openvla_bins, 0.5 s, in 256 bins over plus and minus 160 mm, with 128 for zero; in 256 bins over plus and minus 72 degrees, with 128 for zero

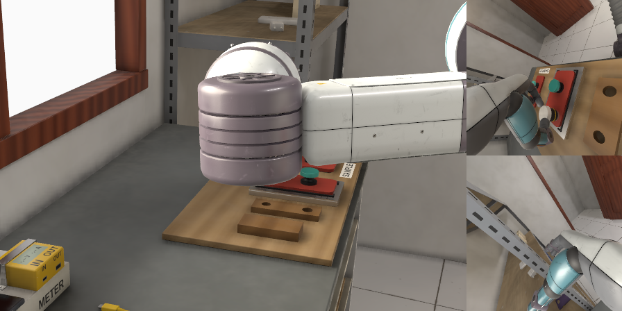R 194 -429 1645, -59 12 80, 79 -7 60, 119, tips 21 -14 152, 30 130 154, 6 130 155. L 79 14 1384, -35 73 59, -73 19 -66, 17, tips 24 -32 134, 26 -83 135, 9 -56 79. Camera 535, 4 -95 -32

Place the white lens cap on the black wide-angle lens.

128 128 128 128 128 128 255 128 128 128 128 128 128 128 128 128 128 133 129 128 128 128 5 128 128 128 128 128 128 128 128 128
